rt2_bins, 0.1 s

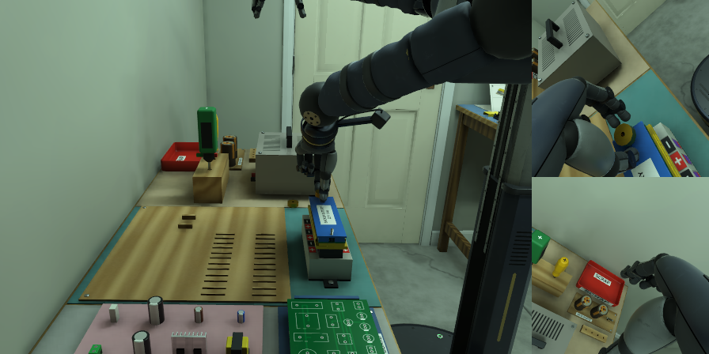R 484 -155 437, 0 0 -100, 100 0 0, 96, tips 15 -12 123, 21 106 124, 4 106 125, -13 107 122, -28 104 102. L 379 217 100, -1 1 -100, 1 100 1, 32, tips 15 -23 124, 24 -70 125, 6 -70 125, -10 -41 65, -22 -39 59. Base. Camera 443 1026 430, 6 -93 -35, -100 -6 1

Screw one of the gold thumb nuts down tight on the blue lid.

0 128 128 128 128 128 128 0 128 128 128 128 128 128 128 128 128 128 128 128 128 128 128 128 128 128 128 127 155 185 128 124 128 128 131 128 128 132 128 128 129 128 128 128 128 128 128 128
